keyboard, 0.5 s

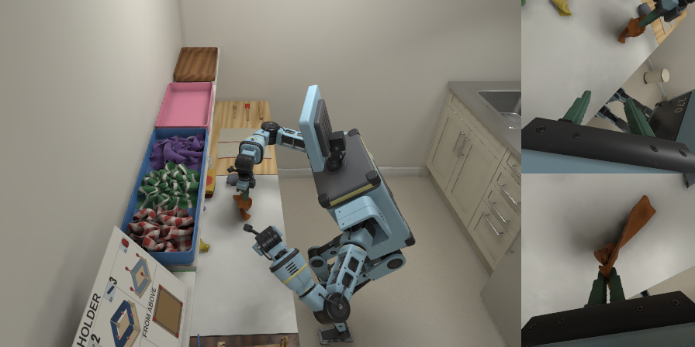R -50 1221 1356, 1 100 -2, 34 1 94, 7. L 41 1130 998, -1 77 63, 70 -45 56, 60. Base. Camera 1348, 1 62 78, 100 -2 0

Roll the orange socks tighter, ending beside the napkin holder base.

R> d1 r47 w11 q3 x1 L> a3 r11 w9 i6 q11 l13
